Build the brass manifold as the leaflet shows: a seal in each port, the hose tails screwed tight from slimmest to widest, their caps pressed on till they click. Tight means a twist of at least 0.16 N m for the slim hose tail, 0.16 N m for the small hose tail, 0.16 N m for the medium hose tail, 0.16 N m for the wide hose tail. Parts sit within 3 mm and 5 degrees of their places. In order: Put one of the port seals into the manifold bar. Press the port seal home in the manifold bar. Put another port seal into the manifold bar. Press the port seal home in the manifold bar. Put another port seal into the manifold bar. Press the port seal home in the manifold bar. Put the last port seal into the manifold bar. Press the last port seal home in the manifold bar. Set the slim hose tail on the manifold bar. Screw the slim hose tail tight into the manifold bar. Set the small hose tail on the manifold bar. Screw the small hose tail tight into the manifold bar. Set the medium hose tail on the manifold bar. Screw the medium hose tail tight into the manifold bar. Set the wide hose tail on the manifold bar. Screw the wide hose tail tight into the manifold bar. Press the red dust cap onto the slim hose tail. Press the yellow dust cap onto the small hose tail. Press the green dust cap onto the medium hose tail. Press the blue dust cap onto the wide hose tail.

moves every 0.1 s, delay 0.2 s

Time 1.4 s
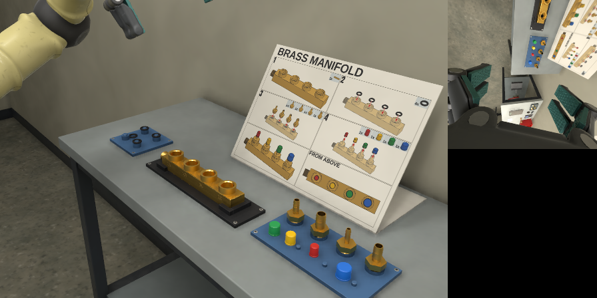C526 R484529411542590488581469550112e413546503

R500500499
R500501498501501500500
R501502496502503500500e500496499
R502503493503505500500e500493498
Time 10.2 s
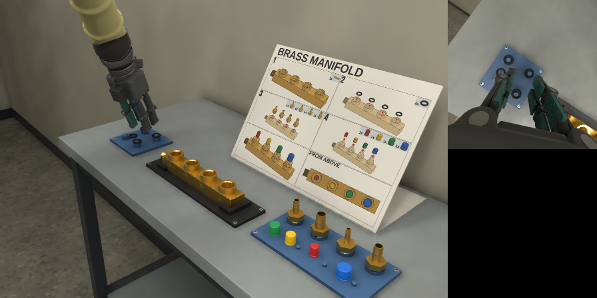C526 R445616527517595527584501445036e432481420

R497516497499500500500
R498513499
R499508500
hold
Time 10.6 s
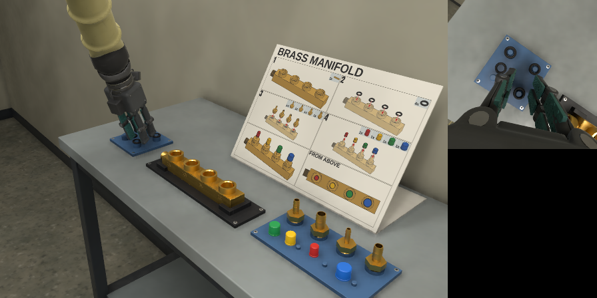C526 R443624525517595527584500446036e430481426

hold
hold
R500500500500500500486
hold
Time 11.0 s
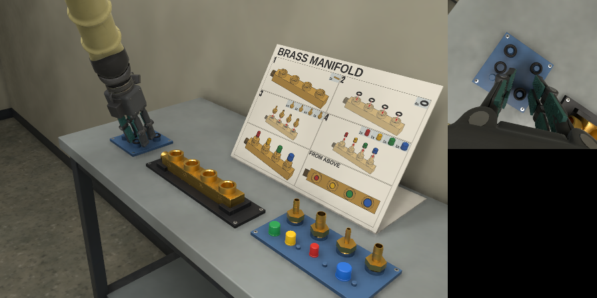C526 R443626525517595526584500446036e429482428

R500499500
hold
hold
R500500500500500500497
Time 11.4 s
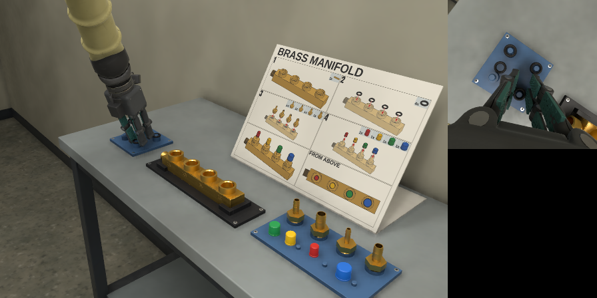C526 R443625525517595526584500446024e429482428

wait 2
R503491496e506499487
R509482491500501500500e509498475
R520478479500504500500e509496465
R528480470500506500500e508496460
R533485465500507500500e508497459
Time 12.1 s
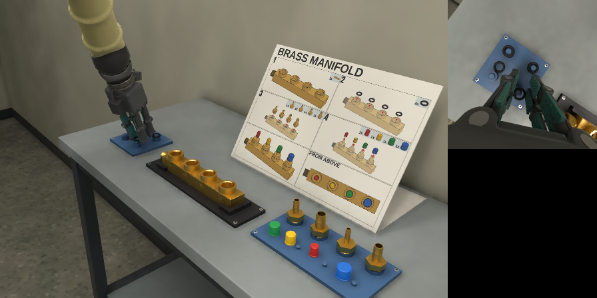C526 R445622524517595526584500446024e431481422

R534489464499507500500e507499462
R534491464499508500500e505500465
R531493467500509500500e503500470
R527494472500508500500e500499477
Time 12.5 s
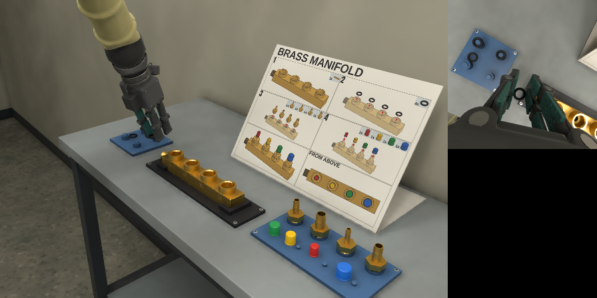C526 R459615509519595525578500438024e435480404

R521496478499508499500e498498485
R514498485499507499500e496497494
R508499491500505500500
R504499496500503500500
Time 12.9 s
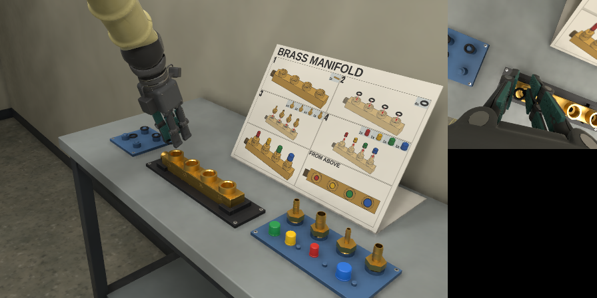C526 R470613498521595523571501430024e436480393

hold
hold
hold
hold
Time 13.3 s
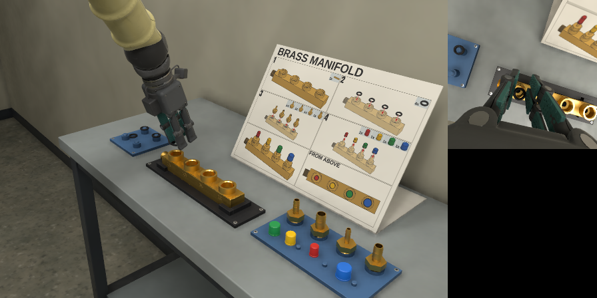C526 R473612494523595521566501425024e435480392

hold
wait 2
R499505500
R498511501
R498512501
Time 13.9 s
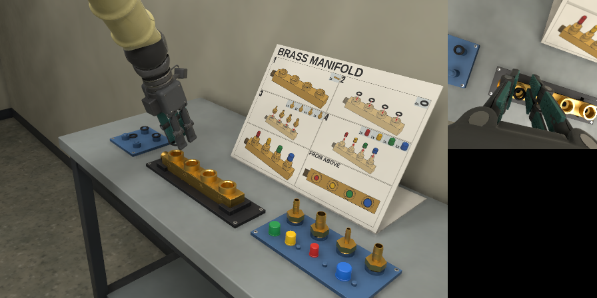C526 R473612494523595521566500425024e435479392

R499509500
R500504500
hold
hold
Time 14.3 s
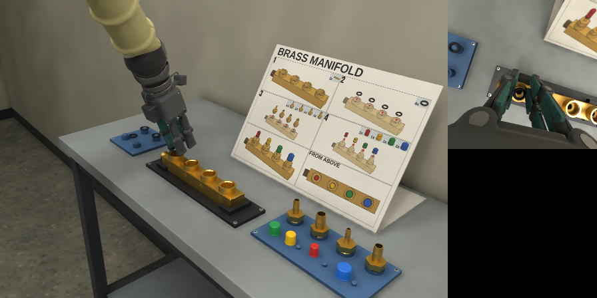C526 R473616494523595521566500425024e435479396

R500503500500500500512
hold
hold
hold
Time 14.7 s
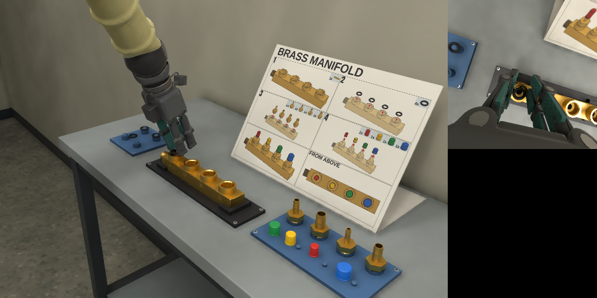C526 R473616494523595521566500425033e435480396

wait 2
R497494507500499500500
R493488515500498500500
R487490529500496499500e499500515
R481497541500495499500e501503529
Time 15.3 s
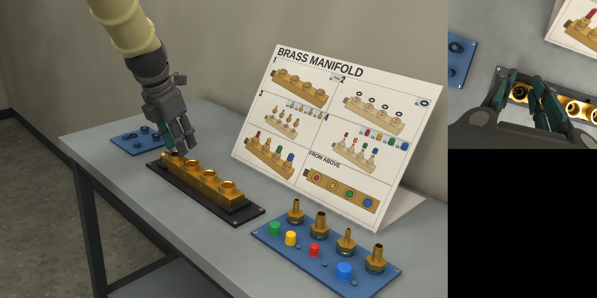C526 R472615495523595521567500426035e435480396

R479503548500494500500
R479505548501493500500
R479505546501493500500
R480505544501493500500e503510533
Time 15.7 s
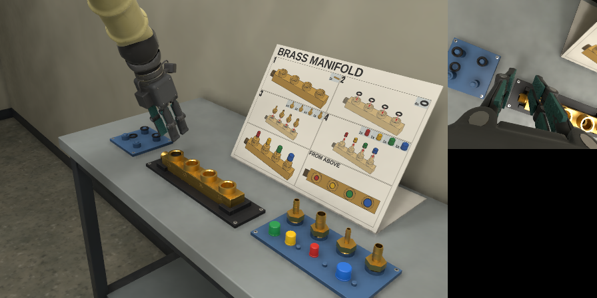C526 R466613509522595522571500430036e435481407

R483506538501493500500e505511527
R488508528501493500500e504510521
R492508517501494499500e504508513
R496508508501495499500e504506507
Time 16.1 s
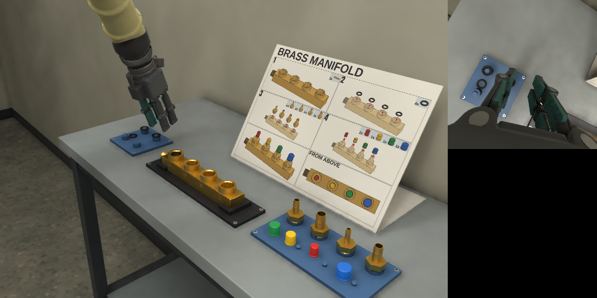C526 R457616528520595525578500437036e435484422

R499505503e503502502
Re501501500
hold
hold
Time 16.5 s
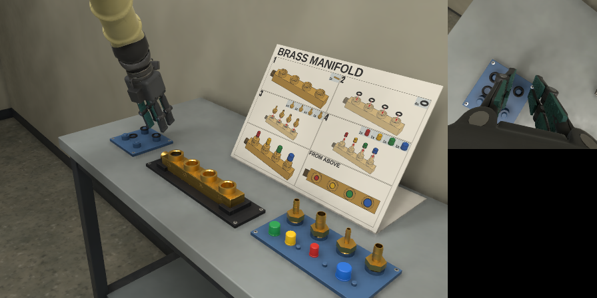C526 R455620535519595527583500444036e437487427

hold
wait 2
R499506499
R498511499
R499513500
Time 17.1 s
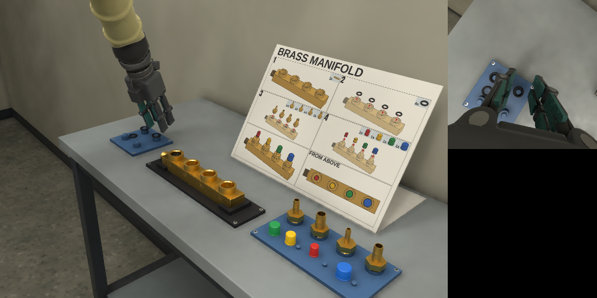C526 R455620535519594527583500444036e437487426

R500511500
R500506499
hold
R499500500
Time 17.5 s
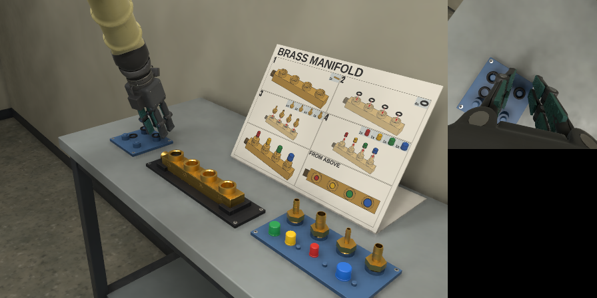C526 R454624535519594527583500444036e436488430

hold
hold
hold
R499499500500500500486
hold
